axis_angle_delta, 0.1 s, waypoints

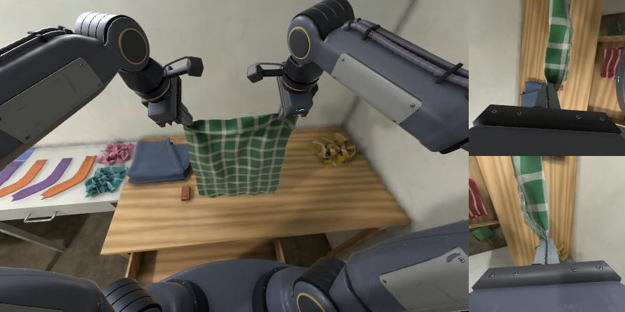R 447 -173 1304, 37 -5 -93, 93 -1 38, 2. L 449 74 1303, 36 -26 -90, -93 0 -37, 2. Base. Head -6 49. Camera 66 -8 1595, 65 -6 -76, -10 -100 0

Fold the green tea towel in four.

right position: 0.0 0.0 0.1; rotation: -0.21 -0.98 0.03 0.2; gripper: 0.1
left position: 0.0 0.1 0.1; rotation: -0.45 -0.18 0.88 0.1; gripper: 0.1
base: 0.0 0.0 0.1
head: -0.3 0.0
